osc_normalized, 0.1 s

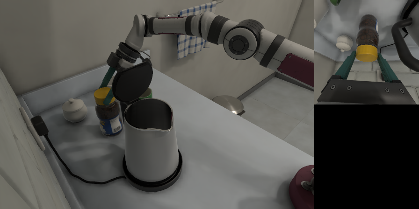R 618 -226 160, 54 31 -79, -50 87 0, 64. Camera 387 288 535, 10 -78 -62, -99 -9 -4

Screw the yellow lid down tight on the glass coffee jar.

[-0.001, 0.001, -0.006, 0.002, 0.001, -0.047, -0.36]
